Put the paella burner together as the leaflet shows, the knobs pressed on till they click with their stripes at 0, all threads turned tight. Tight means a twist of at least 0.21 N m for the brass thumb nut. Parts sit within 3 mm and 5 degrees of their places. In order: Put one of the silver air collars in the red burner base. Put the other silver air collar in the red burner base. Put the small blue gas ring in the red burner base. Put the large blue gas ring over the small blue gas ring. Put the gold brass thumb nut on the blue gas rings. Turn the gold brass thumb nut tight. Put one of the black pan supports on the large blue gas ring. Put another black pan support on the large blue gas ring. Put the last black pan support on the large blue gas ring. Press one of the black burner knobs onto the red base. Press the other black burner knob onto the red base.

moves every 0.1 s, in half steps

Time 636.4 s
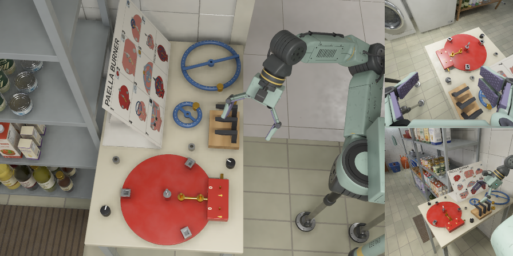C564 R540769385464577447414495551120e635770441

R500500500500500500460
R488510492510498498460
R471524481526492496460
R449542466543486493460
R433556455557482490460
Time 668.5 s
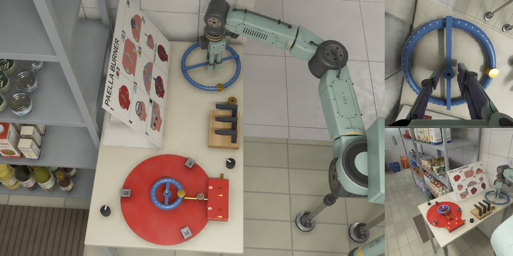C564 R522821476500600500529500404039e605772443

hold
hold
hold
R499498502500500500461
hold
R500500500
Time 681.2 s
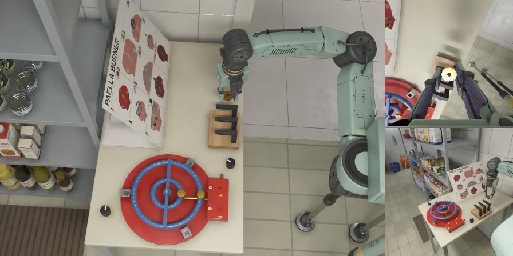C564 R530794424500600500594500533029e617755440

R440498405500438500500e416502497
R440506403500438500500e411506493
R439508401500438500500e407504487
R439508401498438499500e407506483
R439506401497438501500e403508476
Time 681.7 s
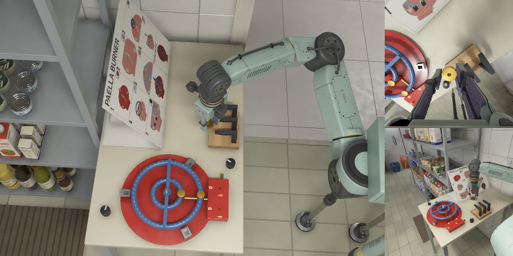C564 R514795399501600500563499578029e593755437

R440506405499440502500e406508471
R440506405499440502500e406508465
R439506402499438502500e407510458
R439506402499438502500e407508449
R440504403499438502500e413508446
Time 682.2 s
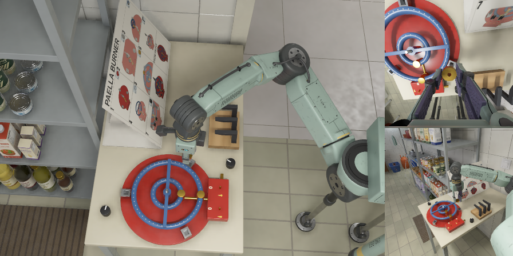C564 R498796374501600500513500599029e568757427

R440504403499440502500e414506437
R445508412499444502500e426508441
R453510424499452502500e437512445
R469514451499468502500e461510465
R483520475499484502500
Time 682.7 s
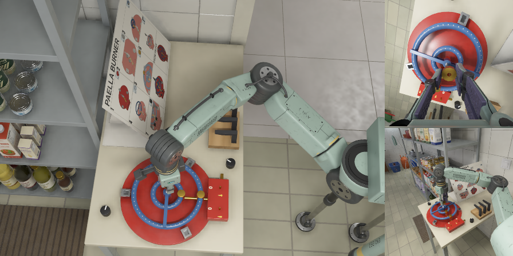C564 R486799354501600500468500595029e550759413

R494514493
R498506499
R500500500500500500500
hold
hold
R502504501
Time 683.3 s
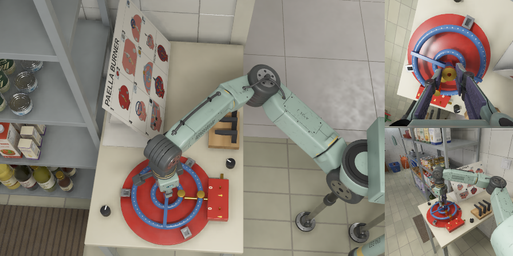C564 R485801353500600500466500594029e549760413

R504510500
R503514499
R500514500
hold
hold
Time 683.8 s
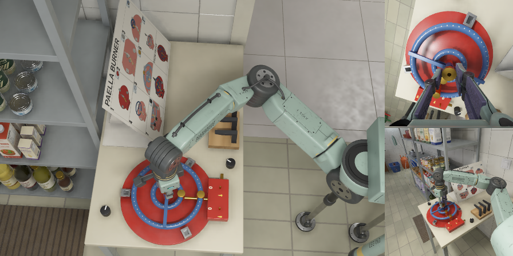C564 R485804353500600500466500594029e549762413

hold
R500506500
R500514500
R500514500
R500510500
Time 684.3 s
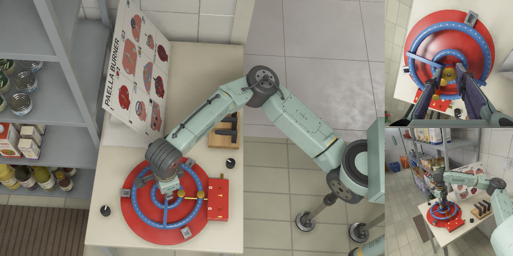C564 R485806353500600500466500594029e549763414

hold
hold
hold
R500502500500544500500e503488499
R500502500500586500500
R500502500500610500500e507476499
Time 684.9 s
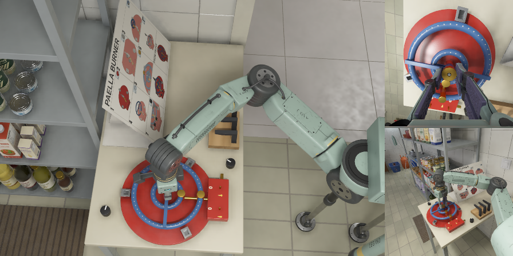C564 R485806352500600500494500600029e550762414

R500502500500610500500
R500502500500612500500e507476499
R500502500501612498500
R502502501501610498500e508474497
R502502501500610500500
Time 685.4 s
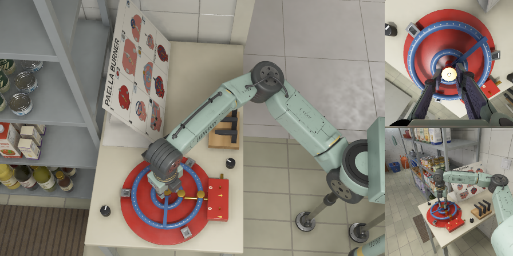C564 R485806353500600500580500561029e551756413

R502502501500612500500e509470495
R502502501501610498500
R502502501501610498500e501494498
R502502501500610500500
R503502499498610499500
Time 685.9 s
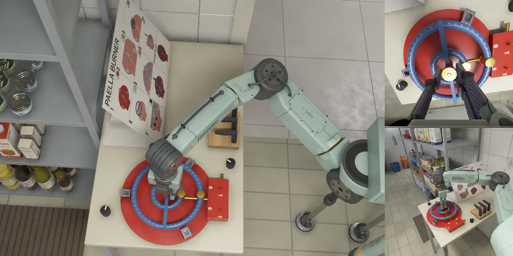C564 R485806353499600500594501467029e553752413

R503502499498610499500e497508501
R501502498499612497500
R501502498499610497500
R501502498500612500500e501504503
R501502498500612500500
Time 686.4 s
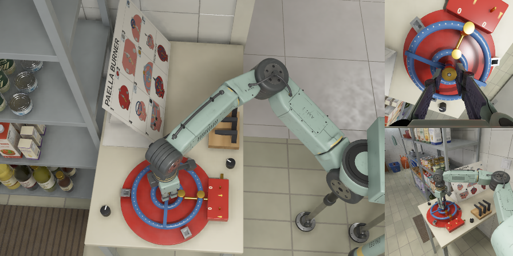C564 R485806353500600500526500403029e553752412

R501502498498612499500
R501502498498610499500e500500500
R501502498500612500500
R501502498500612500500e499506502
R501502498500610500500e497510503
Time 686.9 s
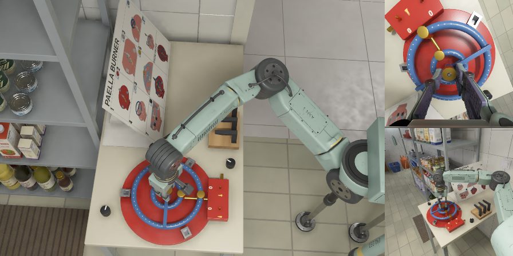C564 R485806353500600500433500426029e553751412

R499502497500610500500
R499502497500610500500e500500500
R498502499500610500500e498504499
R498502499500610500500
R498502499500602500500
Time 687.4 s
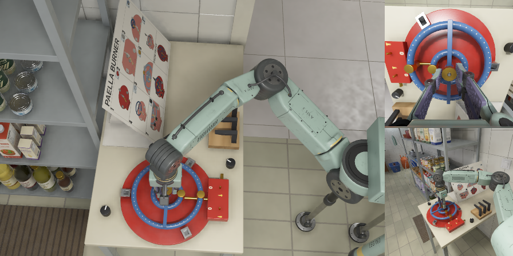C564 R485806353500600500401500514029e553752412

R498502499500568500500
hold
hold
R500502500499500502500
hold
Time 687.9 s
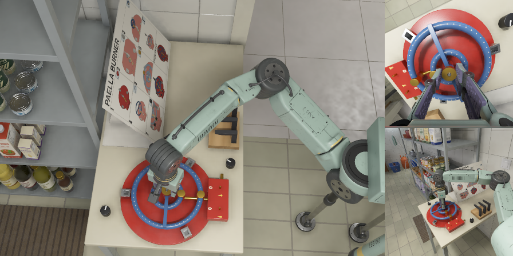C564 R485806353500600500410500543029e553750412

R498502499500500500500
hold
hold
R500502500500498500510
R500502500500490500509e502498501
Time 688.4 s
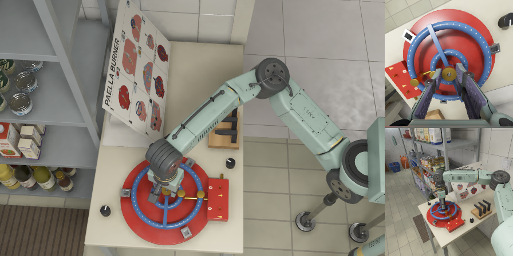C564 R485806353500600500410500543030e553750412

R500502500500452500500e499506502
R499500502500412500500
R499500502500388500500e490530507
R498500499500384500500
R500500500500382500500e492524503
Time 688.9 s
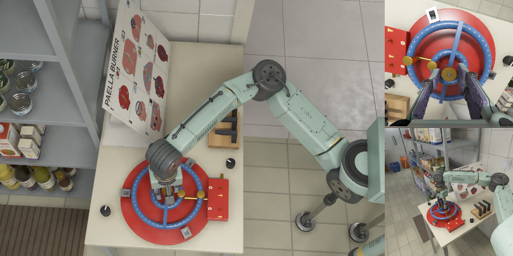C564 R485807353500600500404500473038e552755413

R501500498500382500500
R500500500500386500500e495522502
R500500500500384500500
R500500500500382500500e493522501
R500500500500382500500
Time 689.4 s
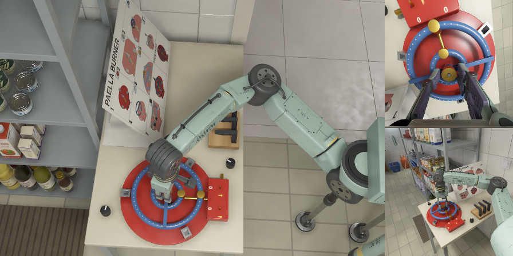C564 R485807353500600500474500403038e550762414

R500500500500384500500e494518499
R500500500500384500500e496508498
R500500500500384500500e503488499
R500500500500384500500e501490498
R500500500500384500500
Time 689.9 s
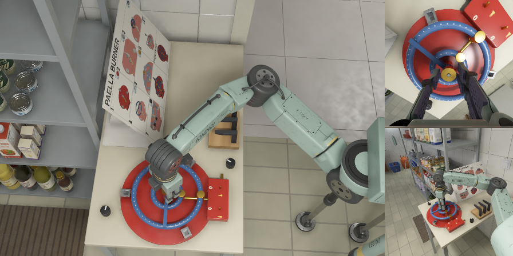C564 R485807353501600500569500428038e549762414

R498500499499382502500e497512501
R500500500499384502500e505490502
R500500500500384500500e503488499
R502498501500382500500
R498500499500382500500e496508498
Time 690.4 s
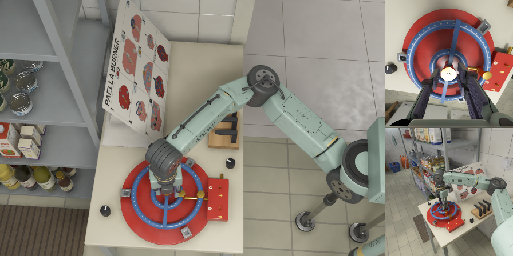C564 R485806353500600500597500523038e549764414

R500500500500384500500e504486500
R500500500500384500500
R502498501500382500500e499508502
R500502500500382500500e497512501
R500500500499382502500e503486499
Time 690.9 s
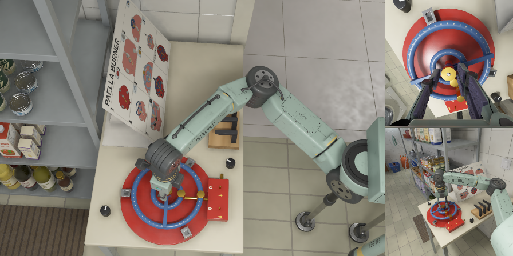C564 R485806353500600500530500595038e549764414

R500500500499392502500e505490502
R500498500500430500500
R500500500500470500500
hold
hold
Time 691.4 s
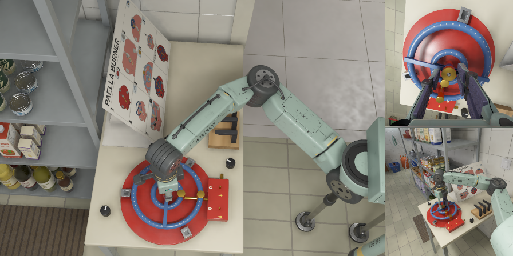C564 R485806353500600500479500598038e550763414

R500500500500500500462
R500500500500508500500
R500500500500546500500e503490499
R500500500500588500500
R500500500500614500500e505476498
